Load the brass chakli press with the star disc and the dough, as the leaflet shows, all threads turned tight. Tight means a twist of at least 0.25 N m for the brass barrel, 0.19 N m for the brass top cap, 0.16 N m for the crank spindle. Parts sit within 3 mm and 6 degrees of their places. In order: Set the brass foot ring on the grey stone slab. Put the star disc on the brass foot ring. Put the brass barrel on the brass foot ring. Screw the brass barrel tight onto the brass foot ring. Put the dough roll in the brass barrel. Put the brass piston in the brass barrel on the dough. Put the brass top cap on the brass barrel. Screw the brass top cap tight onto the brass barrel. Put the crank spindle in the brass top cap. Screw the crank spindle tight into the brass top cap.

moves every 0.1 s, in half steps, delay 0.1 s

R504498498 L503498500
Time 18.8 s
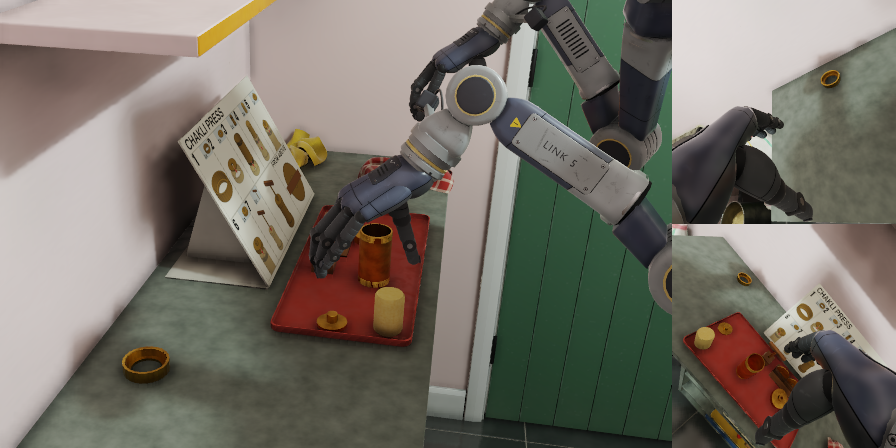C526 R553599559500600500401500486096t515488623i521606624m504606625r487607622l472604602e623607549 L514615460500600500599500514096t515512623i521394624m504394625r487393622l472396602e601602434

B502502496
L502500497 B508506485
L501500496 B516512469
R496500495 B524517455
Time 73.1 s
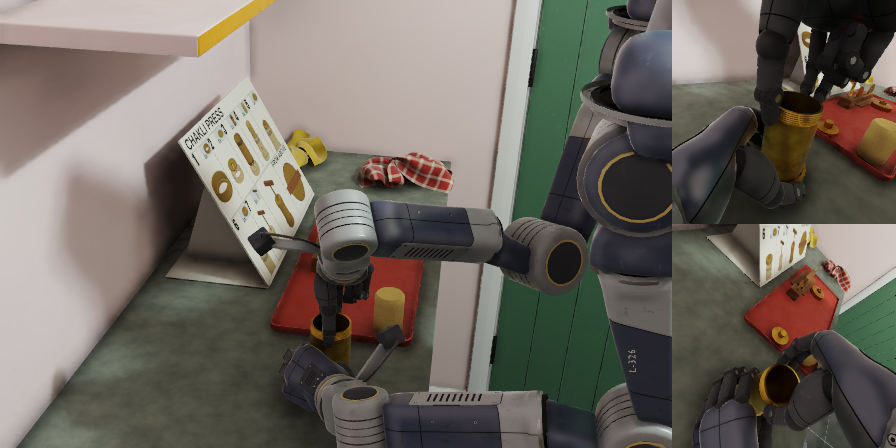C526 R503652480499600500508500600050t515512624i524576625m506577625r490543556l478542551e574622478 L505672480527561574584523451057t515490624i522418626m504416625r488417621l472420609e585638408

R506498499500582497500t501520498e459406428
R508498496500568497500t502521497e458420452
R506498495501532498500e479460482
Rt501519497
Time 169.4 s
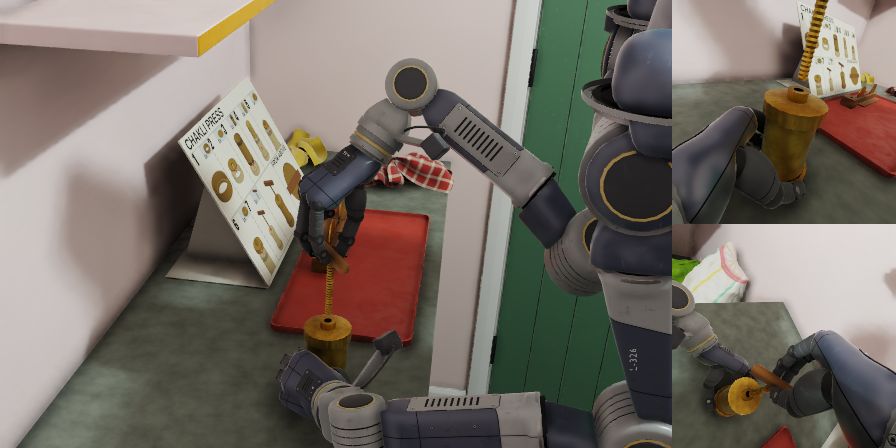C526 R503622477497600503411499454009t516534624i524558625m507558625r490543556l478542551e582610458 L504672477527561575584524451055t516489624i520418625m505418625r487418622l473420609e585638408

Lt500471495i500514499m498507500
R503498502
Li501513499
Lt500472495m498507499
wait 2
R501506498501500498500i499493498 Lt500469494i500515498
R501512496503500500500
R502508497
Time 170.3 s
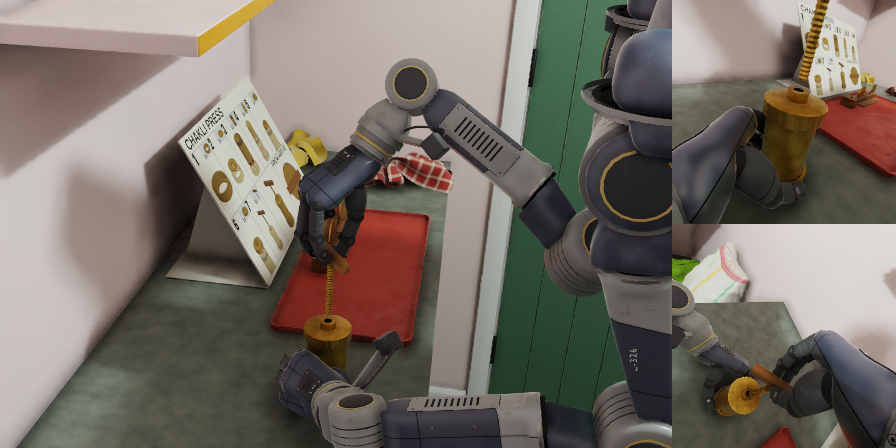C526 R503622477498600503411499454009t516534624i524558625m507558625r490543556l478542551e582610458 L504672477527561575584523451056t515489624i521418625m505418625r487418622l473420609e585638408

hold
hold
R502502501497500500500
R502506501
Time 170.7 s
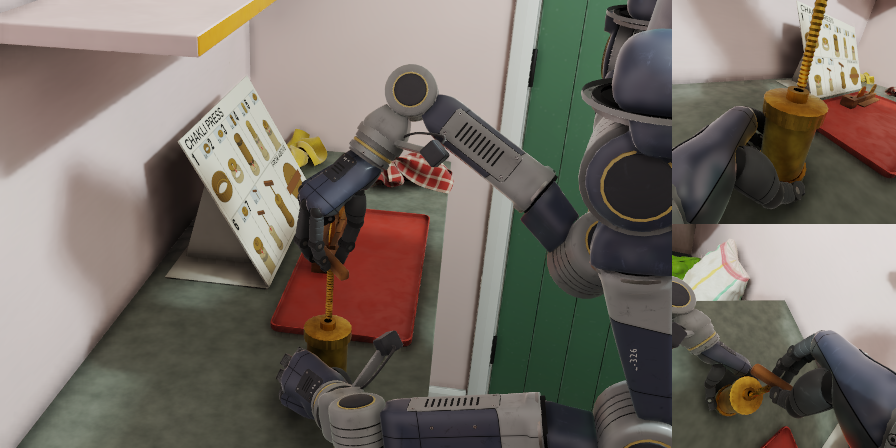C526 R503623476498600504411500454009t517534624i524558625m507558625r490543556l478542551e583611458 L504672477527561575584523451056t515489624i520418625m505418625r487418622l473420609e585638408

R502508501
R502508501
R502508501
R502508501
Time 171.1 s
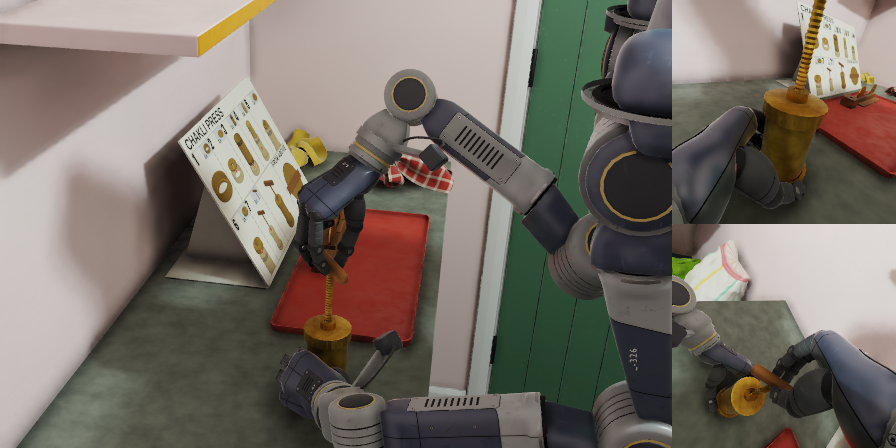C526 R503625476497600503411499454009t517534624i524558625m507558625r490543556l478542551e584612459 L504672477527561575584523451056t515489624i520418625m505418625r487418622l473420609e585638408

R503508500
R503508500
hold
hold
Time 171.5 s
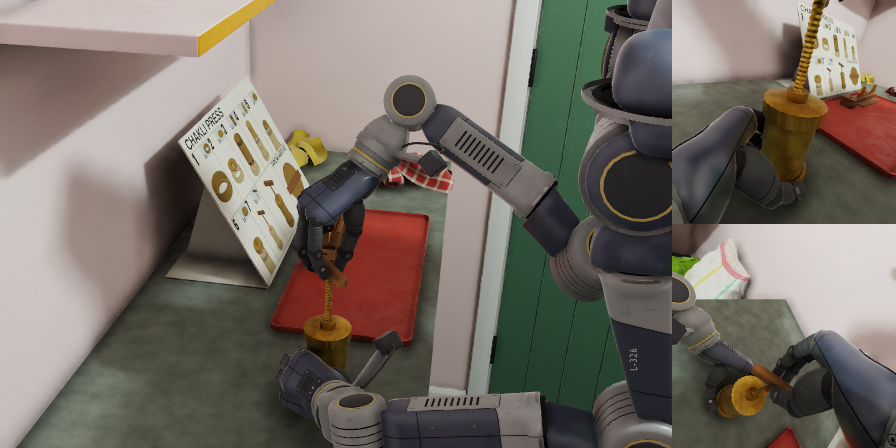C526 R502627476497600503411499454009t516534624i524558625m507558625r490543556l478542551e584613459 L504672477527561575584524451056t515489624i520418625m505418625r487418622l473420609e585638408

R504504498
hold
R504504498500506500500t502520493i498491497m498488495
R504504498500542500500t503530487i497486494m498484491e533500485
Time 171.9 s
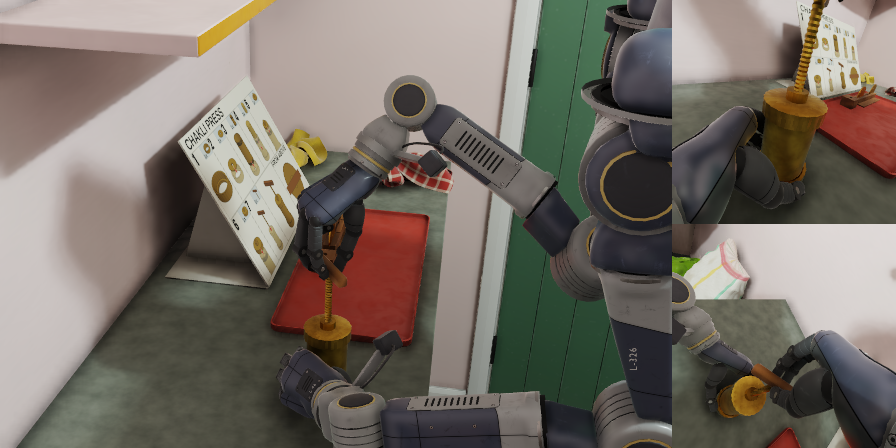C526 R502627476497600503411499454009t516534624i524558625m507558625r490543556l478542551e584613459 L504672477527561575584524451056t515489624i520418625m505418625r487418622l473420609e585638408

R502506497498582499500t504532486i497485494m499483491
R502504497500602500500t505532485
R502504497501604498500
R500506497501604498500t505533485m495481490
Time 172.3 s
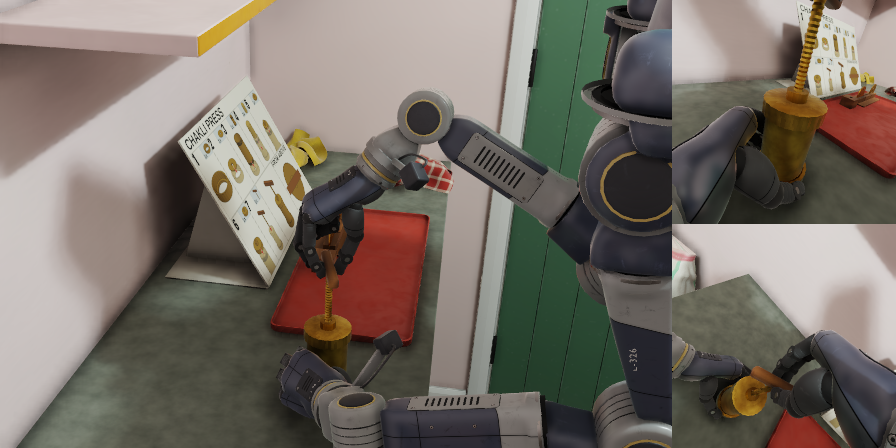C526 R502627476499600503400499503008t515534624i524557625m510558625r490543556l478542551e593612455 L504672477527561575584524451056t515489624i520418625m505418625r487418622l473420609e585638408

R498506499500606500500
R501504498502606501500e474460478
R501504498503600500500t505525490i498490496m497484492
R501504498503562500500t502509498i499497499m499495498
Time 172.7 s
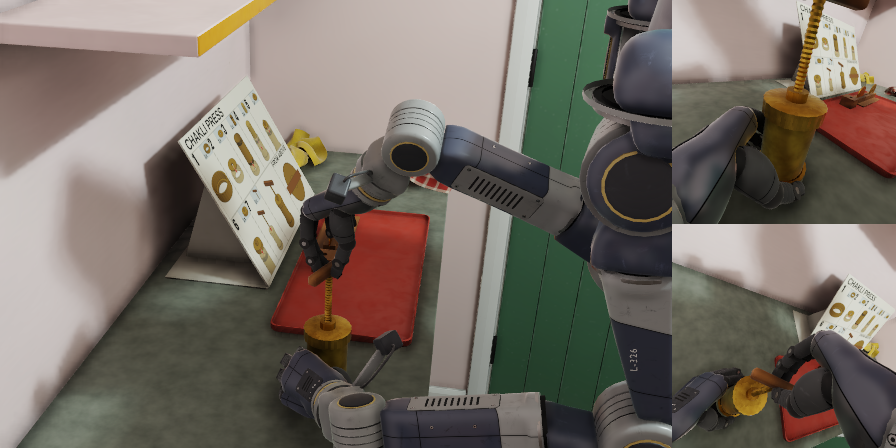C526 R502627476502600503431499572008t514535624i524557625m508558625r490543556l478542551e592605450 L504672477527561574584523451056t515489624i520418625m505418625r487418622l473420609e585638408

R502504501500522500500t500499500i500501500m500501500
R503504500t500498500i500502500m499502500
R503504500500502500500t501497500i500503500m500502500
Rt501496500i500504500m500503500
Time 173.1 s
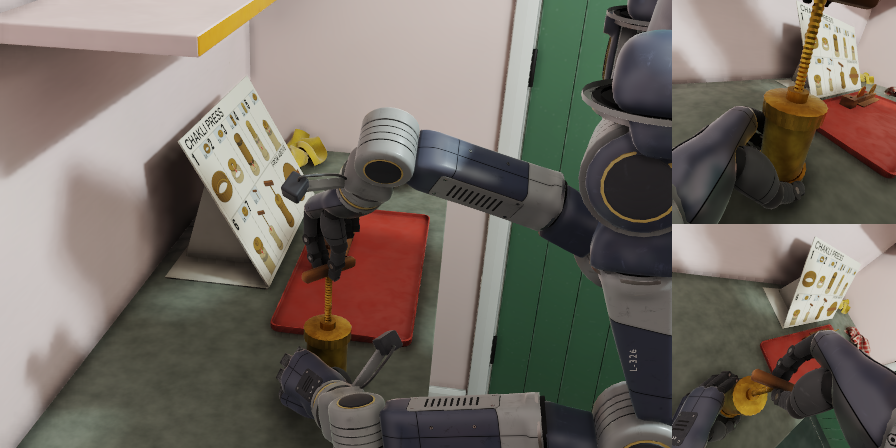C526 R502627476503600503453499588012t513533624i524558625m509561626r490543556l478542551e588602449 L504672477527561575584523451056t515489624i520418625m505418625r487418622l473420609e585638408

Rt501489500i500513500m500511499r500498504l500498504
Rt501488500i500514500m498514499r500499504l500499503 Lt501469494i501515499m497508500r502505499
Rm498510500r500498507l501498506
Rt500496500l500500503
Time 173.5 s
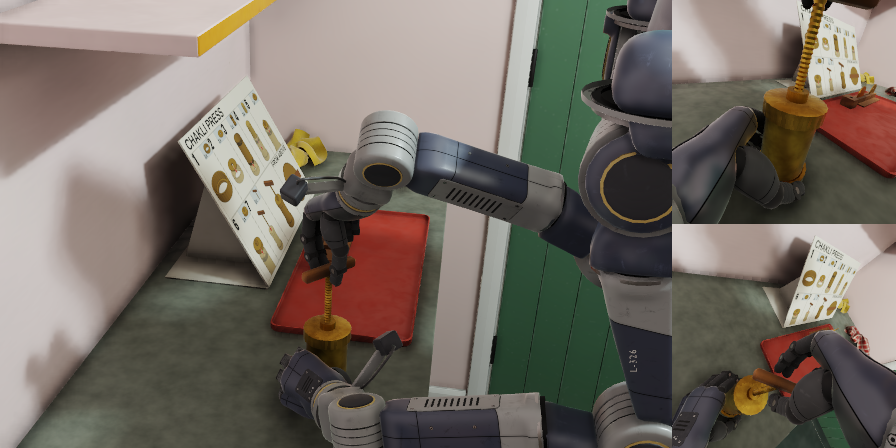C526 R502628476503600503454498589032t515523625i524570625m509571625r490541559l478540553e588602449 L504672477527561575584523451056t515489624i520418625m505418625r487418622l473420609e585638408

Rm499500500r500500504l500500503
R502498501r500500502l500500502
Rt500497500i500503500m499503500r500500502
R501494498508500506500t500494500i500506500m499506500
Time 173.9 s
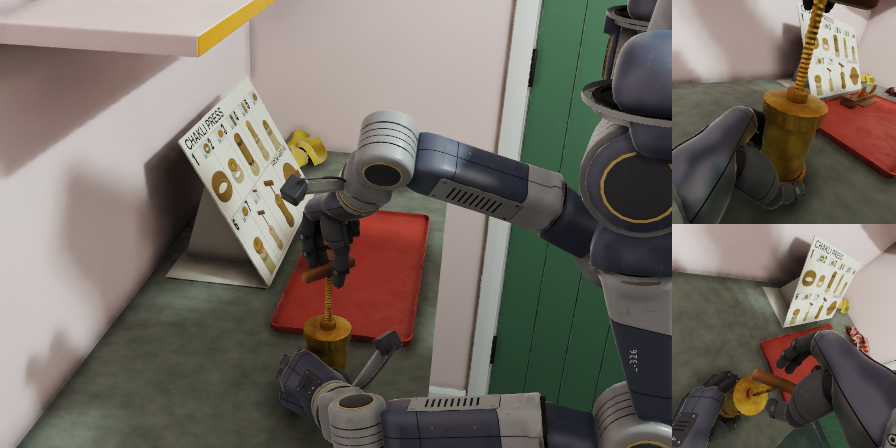C526 R502628476503600503454498589040t515519625i524574625m507574625r490541564l478540557e588602449 L504672477527561575584524451056t515489624i520418626m504418625r488418621l473420609e585638408

R499492494516500512500r500500501l501500501
R499490492519498514500r500500501
R499490492519498514500
R498492493518500516500l500499501
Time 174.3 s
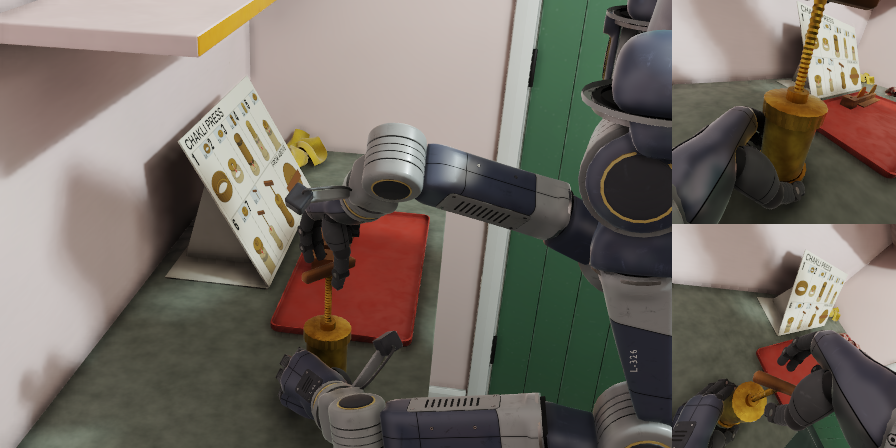C526 R501626475496599513454487588051t515514625i524580625m506580625r490540566l479540559e590605451 L504672477527561575584524451056t515489624i520418626m504418625r488418621l473420609e585638408

R496492495515500513500
R486494499510494507500
R472498501503488502500e490494500
R463500513500488500500
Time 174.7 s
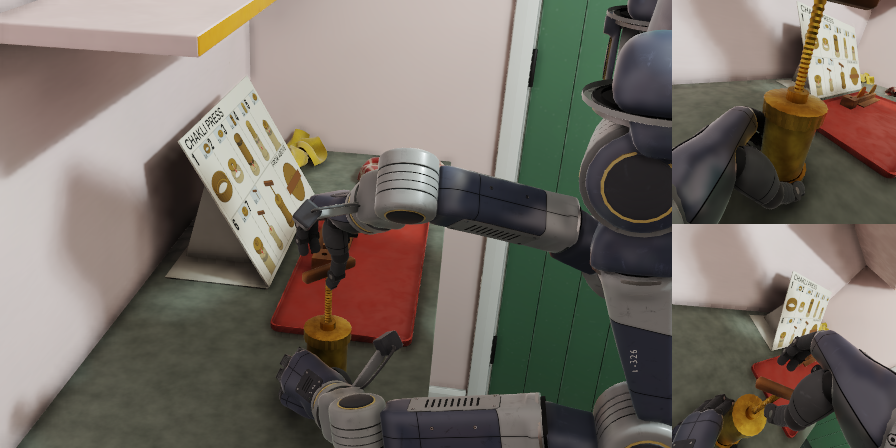C526 R498625475487596524453473584052t515513625i524580625m506580625r490540566l479539560e591608452 L504672477527561575584524451056t515489624i520418626m504418625r488418621l473420609e585638408

R462500524500488500500
R470500535500486500500
R481500543499486502500
R496500546499486502500t501502500
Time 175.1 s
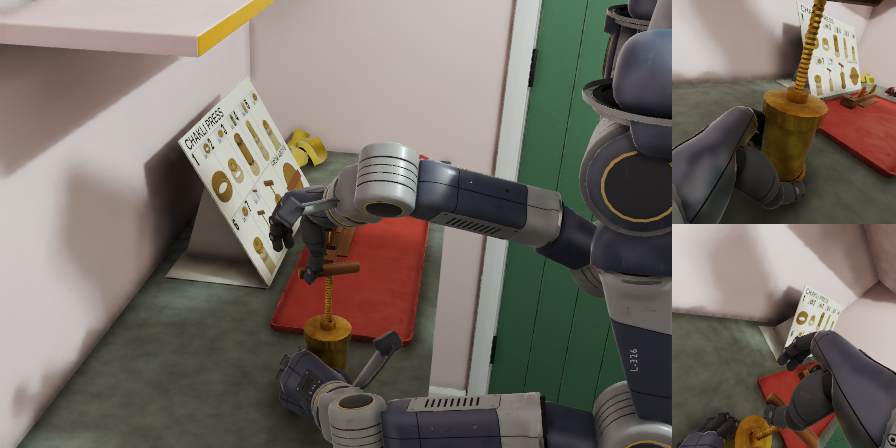C526 R491625479485596523446473579054t514512625i524580625m506580625r490540566l479539560e588608454 L504672477527561575584524451056t515489624i520418626m504418625r488418621l473420609e585638408

R508500546500488500500
R522500541500488500500t500503499e524520508
R535500533500486500500e534522508
R543500519500486500500t498502499e542526511
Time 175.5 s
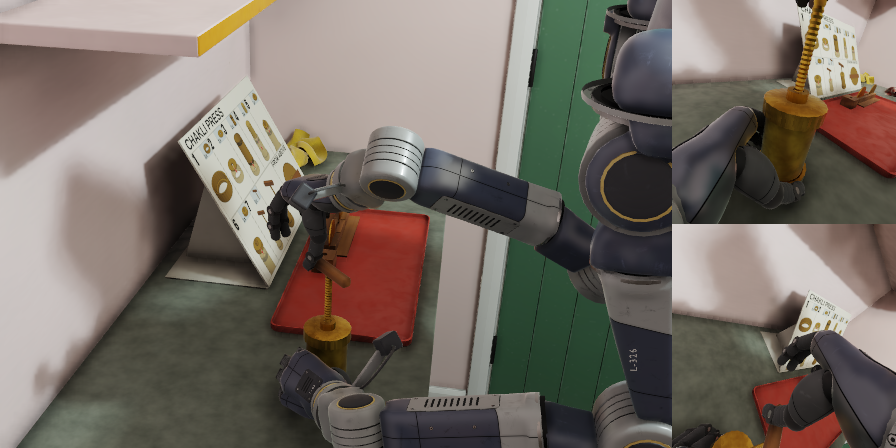C526 R491625488483596521438473574053t517513624i524580625m506580625r490540566l479539560e590612456 L503672477527561575584524451056t515489624i520418626m504418625r488418621l473420609e585638408

R548500506500488500500t497500500e545526513
R547500490500488500500e545524513
R541500478500486500500t497498501e539528521 Lt502470494i502514498m497507499r501504500
R530500465500486500500t498497501e527528527
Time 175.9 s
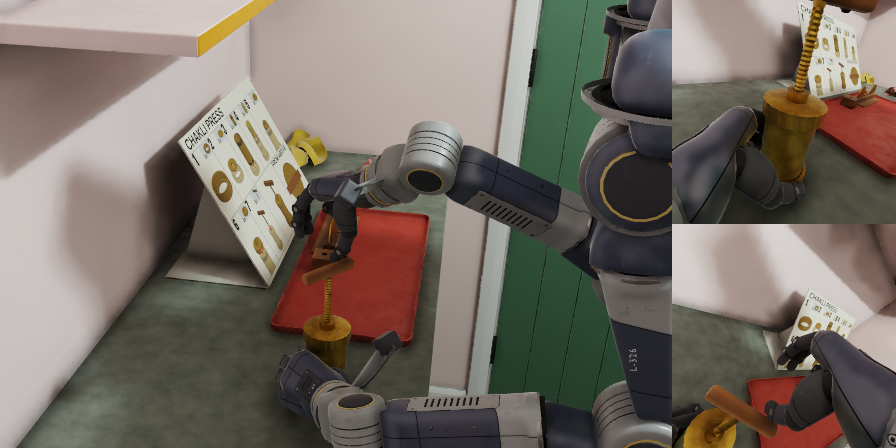C526 R502625488480596519430473567049t515516624i524580625m506580625r490540566l479539560e602619460 L503672477527561575584524451056t515489624i520418626m504418625r488417621l473420609e585638408

R522500457500488500500t499496500e514526528
R508500452500488500500t500496500e502518521
R492502450500486500500e489510514
R478500456500486500500t501497500e477504508
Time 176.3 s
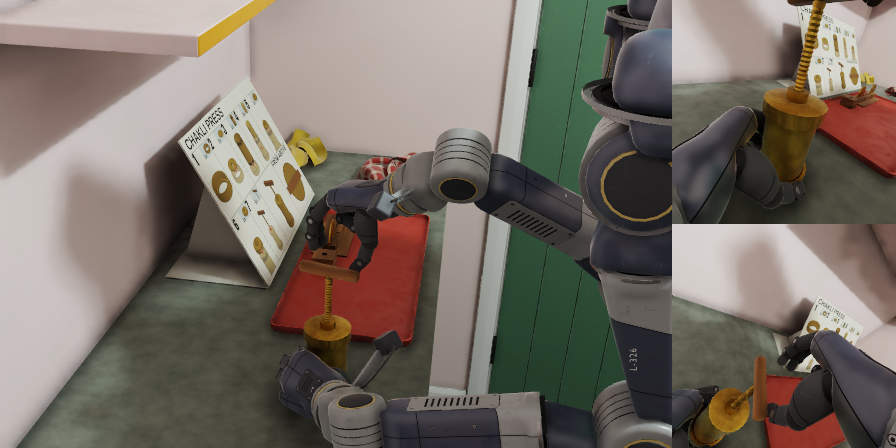C526 R505625480479596517425473560051t513514624i524580625m506580625r490540566l479539560e603623464 L504672477527561575584524451056t515489624i521418625m504417625r488417622l473420609e585638408

R467500464500488500500
R459500478499488502500t503499500
R454500488499486502500
R454500506500486500500
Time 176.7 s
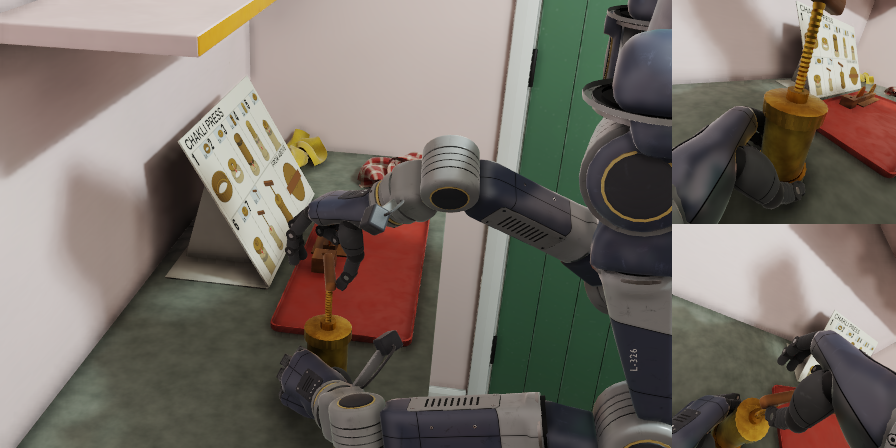C526 R498626472477596515419473553055t513511624i524580625m506580625r490540566l479539560e598622464 L504672477527561575584524451056t515489624i521418625m504417625r488417622l473420609e585638408

R459500519500488500500t503502500
R467500531499488502500t502503501
R478500541499486502500t501504501
R493500547499486502500t500505500
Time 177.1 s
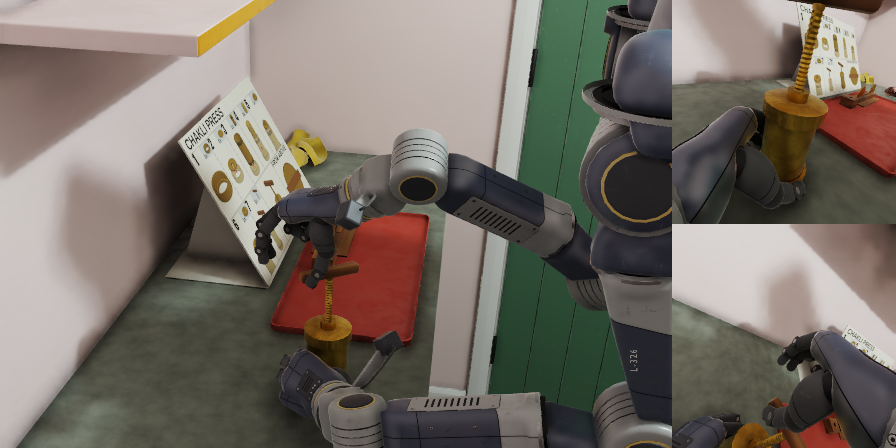C526 R488626475476596513414473544055t517510624i524580625m506580625r490540566l479539560e592621464 L504672477527561575584524451056t515489624i521419625m504418625r488417622l473420609e585638408

R507500548500488500500
R522500541500488500500t498503500
R530500534500488500500t497502500
R523500519500492500500e514512511
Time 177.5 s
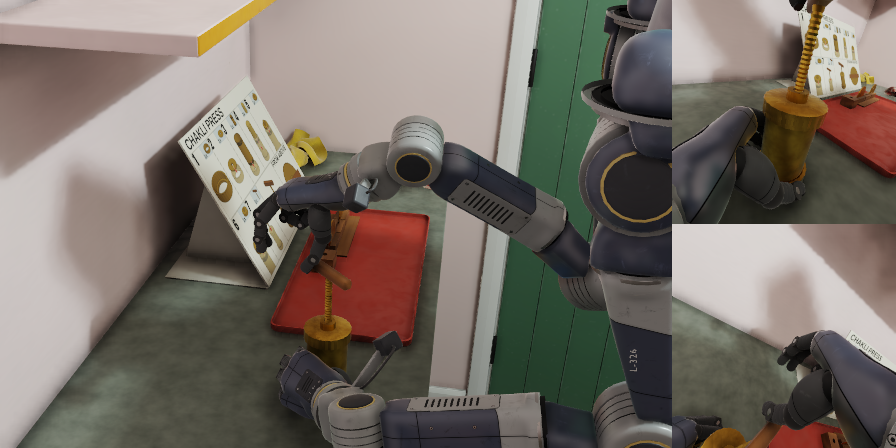C526 R489626485475596510410473535050t518515625i524580625m506580625r490540566l479539560e593625470 L504672477527561575584524451056t515489624i521419625m504418625r488417622l473420609e585638408

Rt497499500e507502500
hold
Rt497497499
R506500502
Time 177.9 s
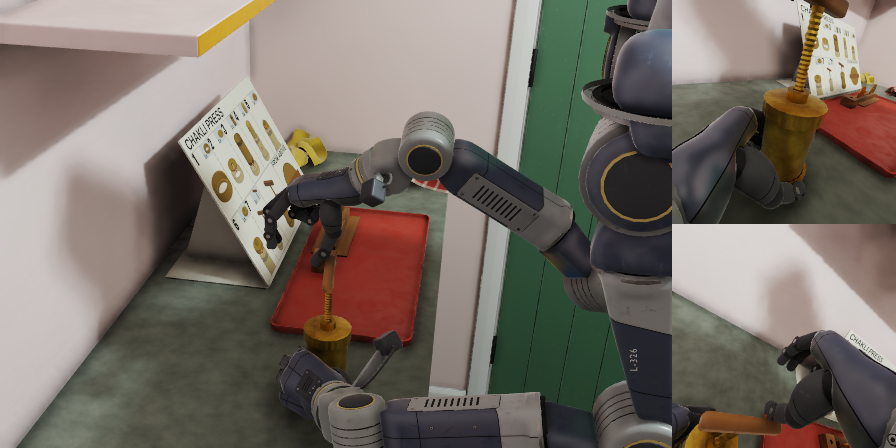C526 R491626487474596509409473533049t515516625i524580625m506580625r490540566l479539560e594626470 L504672477527561575584524451056t515489624i521419625m504418624r488417622l473420609e585638408

R524500505500494500500t498496499
R542500504499488502500t499496500
R546500494499486502500t499495500
R544500480500486500500
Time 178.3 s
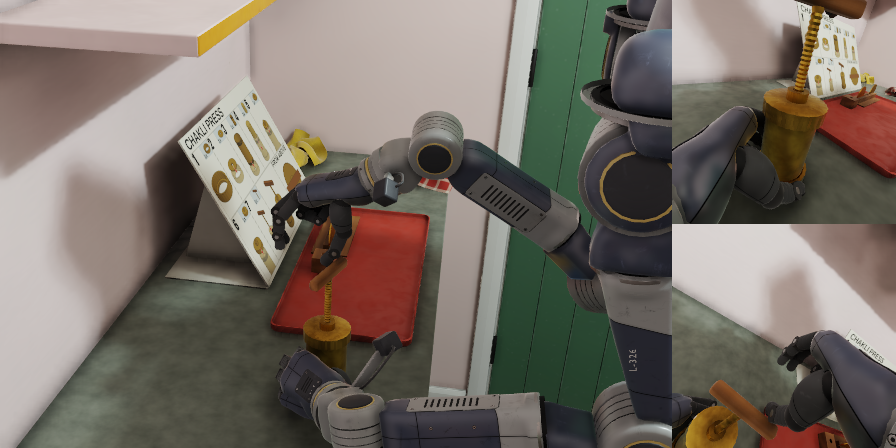C526 R495626487474596508408473529050t514515624i524580625m506580625r490540566l479539560e597628473 L503672477527561575584524451056t515489624i521419625m504418624r488417622l473420609e585638408

R536500467500488500500t500496500
R526500457500488500500t501497501e512514524
R512500449500486500500e501506513
R497500450500486500500t502499501
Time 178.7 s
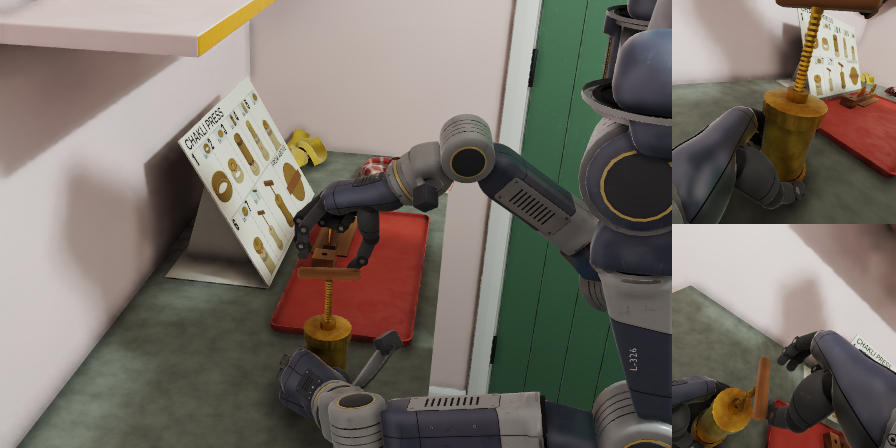C526 R503626480473596505406472520054t513512624i524580625m506580625r490540566l479539560e603632479 L504672477527561575584524451056t515489624i521419625m504418624r488417622l473420609e585638408

R483498453500486500500
R471498461500488500500t503501500
R463500473500488500500t503502500
R456500485499488502500t503503500
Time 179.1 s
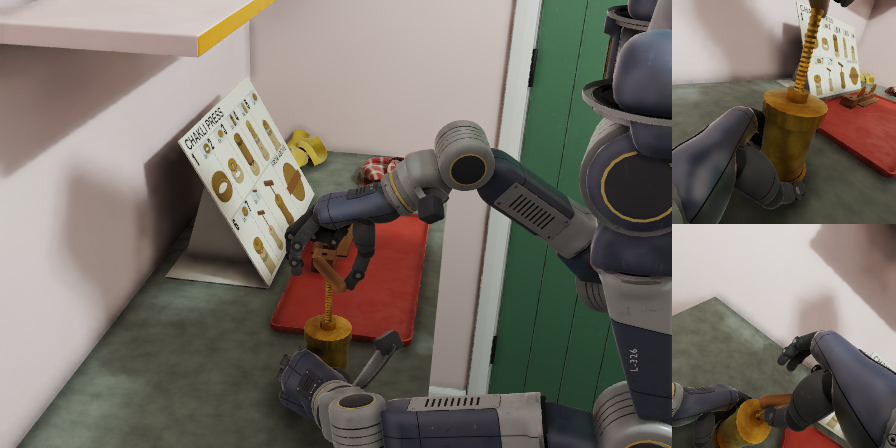C526 R498626469473596503404473509056t514510625i524580625m506580625r490540566l479539560e599629475 L504672477527561575584524451056t515489624i521419625m504418624r488417622l473420609e585638408

R454500501499488502500t502504500 Lt503469494i500514499m498507500r500504500
R458500516499486502500
R467500528500486500500t500505499
R477500538500488500500
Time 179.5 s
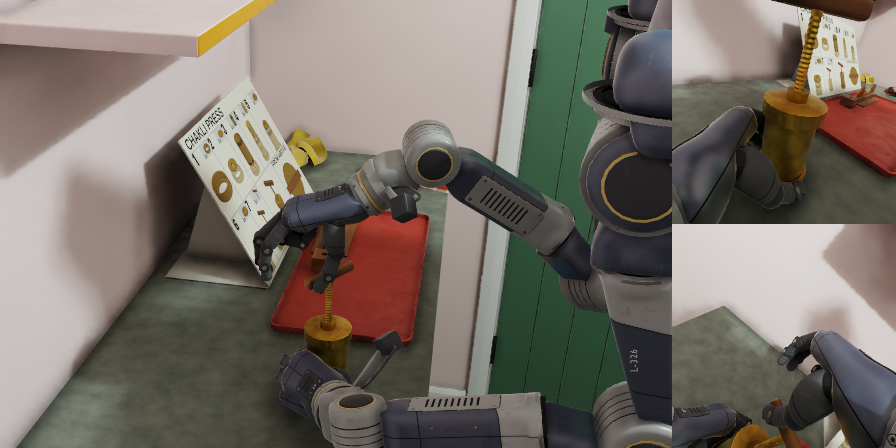C526 R490627469473596500404473500054t517511625i524580625m506580625r490540566l479539560e593628473 L504672477527561575584524451056t516489624i521418625m504417625r488418622l473420609e585638408

R491500543499488502500
R504500545499486502500t498502500
R520500544500486500500e501510518
R532500538500488500500t497500500e510512520
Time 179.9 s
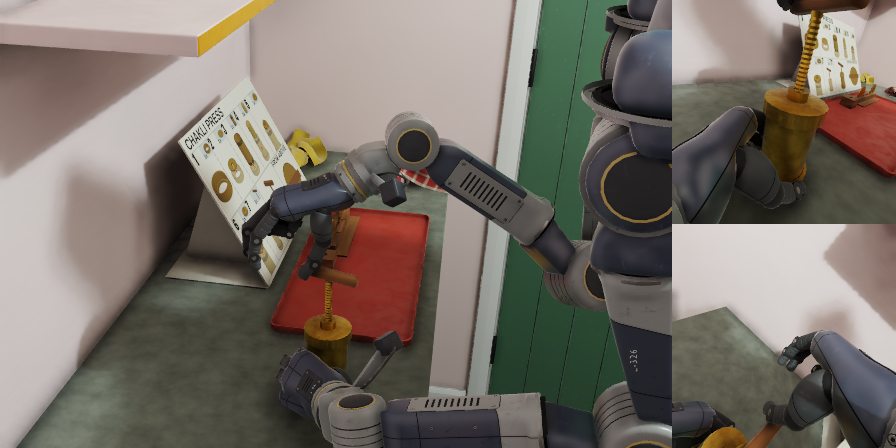C526 R487627477473596497404472491050t517515624i524580625m506580625r490540566l479539560e589628476 L504672477527561575584524451056t516489624i521418625m504417625r488418622l473420609e585638408

R541502525500488500500t497498500e519518524
R548502513500486500500t497497500e525520526
R550500497500486500500t498496500
R547500483500486500500t499495501
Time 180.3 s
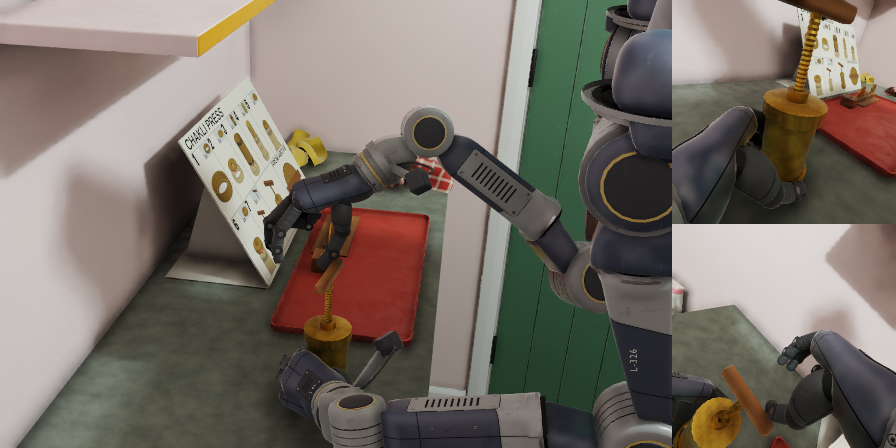C526 R496627483473596494406472480048t514517624i524580625m506580625r490540566l479539560e594632483 L504672477527561575584524451056t516489624i521419625m504417625r488418622l473420609e585638408

R541502468500486500500t500495501
R531500458498488499500
R516498452498488499500t502497500 Lt501469494r500504500
R502500450500486500500
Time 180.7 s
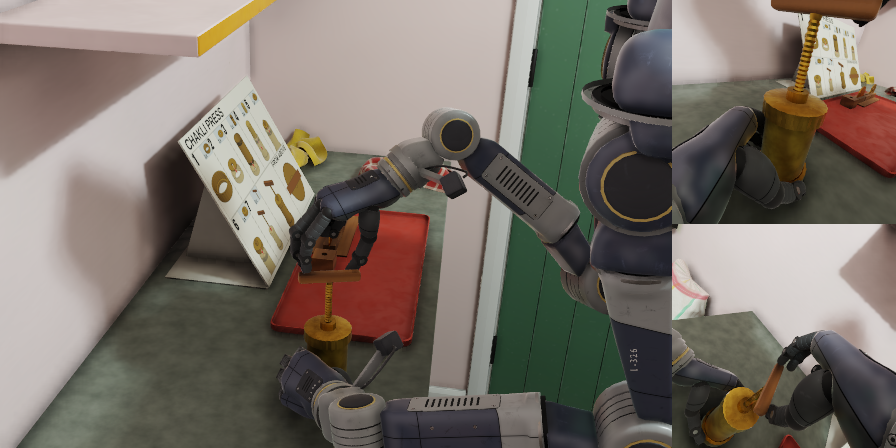C526 R503627477474596492408472472053t512512625i524580625m506580625r490540566l479539560e599634486 L504672477527561575584524451056t516489624i521419625m504417625r488418622l473420609e585638408

R487500453500486500500
R475500459500488500500t503501500
R464500471500488500500t503503500e471480469
R459498482499488502500t503504500e464478471
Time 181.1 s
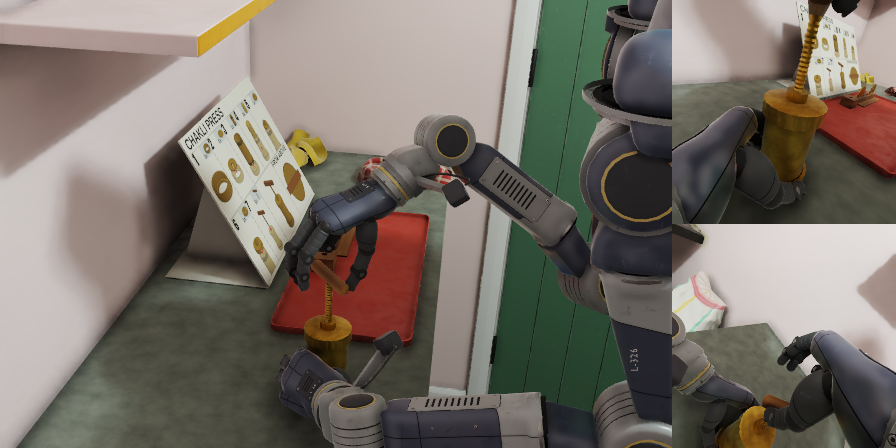C526 R500627467475596489411473463056t514509624i524580625m506580625r490540566l479539560e596633482 L504672477527561575584524451056t516489624i521419625m504418625r488418622l473420609e585638408

R457498498499488502500t502505500e460480480
R460500510499486502500
R469500519500486500500t499504500
R479500522500488500500
